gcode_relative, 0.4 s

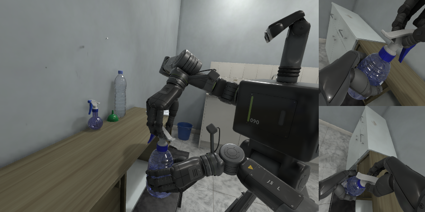R 501 -59 207, 0 0 -100, 95 32 0, 17, tips 15 31 124, 24 62 126, 6 63 125, -10 40 66, -21 39 60. L 504 -68 78, 43 -81 -39, -89 -46 -1, 65, tips 17 -7 124, 20 -86 125, 3 -88 126, -13 -92 122, -28 -90 109. Camera 711 301 385, -46 -86 -24, -89 45 7

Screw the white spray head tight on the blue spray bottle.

T1 G91 G1 X0.0 Y0.0 Z0.0 A0.0 B0.0 C0.0 S9.1
T1 M100 (thumb) 0.2 4.7 0.0
T1 M100 (index) 0.1 3.2 -0.8
T1 M100 (middle) 0.0 -2.0 0.2
T2 G91 G1 X0.0 Y0.0 Z0.0 A0.0 B0.0 C0.0 S50.1
